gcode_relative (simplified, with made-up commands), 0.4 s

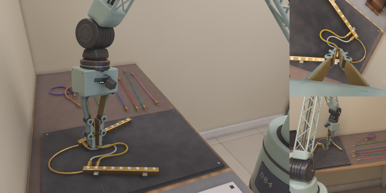R 689 -249 40, 12 20 -97, 92 35 19, 11. Base. Camera 751 384 547, -31 -82 -48, -94 34 2

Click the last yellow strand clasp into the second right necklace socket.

G91 G1 X5.2 Y-13.7 Z0.2 A-0.1 B-0.2 C0.2 S0.0
